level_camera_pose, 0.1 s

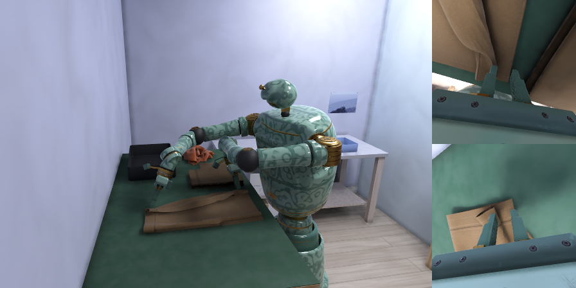R -260 639 1172, -35 86 -36, -17 32 93, 25. L 113 644 1362, 25 96 -10, -17 14 98, 25. Base. Camera 677, 0 30 95, 100 -1 0
R435660543465586464483532593025 L528661591525596490483514598025 B500500500

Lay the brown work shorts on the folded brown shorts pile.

R435660546464588468482527595025 L528661593524597495483509598025
